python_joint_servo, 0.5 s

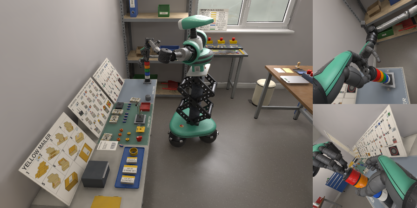R joints 54 7 -40 61 118 -68 5, 501 130 196, -72 70 -2, 70 72 0, 71, tips 15 4 125, 21 90 125, 4 90 125, -12 91 121, -28 92 108. L joints 126 69 -105 121 98 -58 9, 465 163 263, 0 1 -100, -72 70 1, 16, tips 16 -31 123, 24 -63 124, 5 -61 125, -9 -41 57, -21 -41 52. Torso joints 218. Base. Camera -273 1862 942, 30 -78 -55, -94 -35 -1
right.servo_j([0.942, 0.114, -0.706, 1.062, 2.067, -1.195, 0.082])
right.gripper.move(0.071)
right.move_thumb(0.015, 0.004, 0.125)
right.move_index(0.021, 0.090, 0.125)
right.move_middle(0.004, 0.090, 0.125)
right.move_ring(-0.012, 0.091, 0.121)
right.move_little(-0.028, 0.092, 0.108)
left.servo_j([2.201, 1.200, -1.826, 2.119, 1.709, -1.013, 0.157])
left.gripper.move(0.016)
left.move_thumb(0.016, -0.031, 0.123)
left.move_index(0.024, -0.063, 0.124)
left.move_middle(0.005, -0.061, 0.125)
left.move_ring(-0.009, -0.041, 0.057)
left.move_little(-0.021, -0.041, 0.052)
torso.move(0.218)
base.move(0.000, 0.000, 0.000)

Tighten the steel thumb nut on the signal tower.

right.servo_j([0.942, 0.114, -0.705, 1.063, 2.067, -1.195, 0.083])
right.gripper.move(0.072)
right.move_thumb(0.015, 0.003, 0.124)
right.move_ring(-0.012, 0.090, 0.121)
left.servo_j([1.946, 0.942, -1.621, 1.625, 2.312, -1.464, -1.212])
left.gripper.move(0.001)
left.move_thumb(0.016, -0.045, 0.119)
left.move_index(0.023, -0.057, 0.123)
left.move_middle(0.005, -0.055, 0.122)
left.move_ring(-0.010, -0.042, 0.056)
left.move_little(-0.021, -0.041, 0.051)
